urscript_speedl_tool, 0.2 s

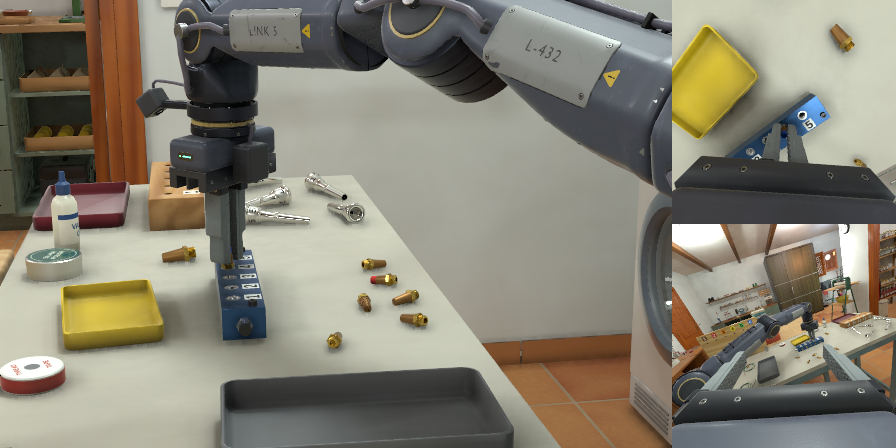R 473 12 912, -99 7 9, 10 22 97, 110. L -117 303 1101, -2 100 3, 57 -1 82, 9. Camera 353, 0 25 97, 100 2 0

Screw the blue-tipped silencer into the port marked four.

speedl(in_tool([0.000, 0.000, 0.000, 0.00, 0.00, 0.00]), a=5) # right
rq_move(0) # right
speedl(in_tool([0.000, 0.000, 0.000, 0.00, 0.00, 0.00]), a=5) # left
rq_move(199) # left
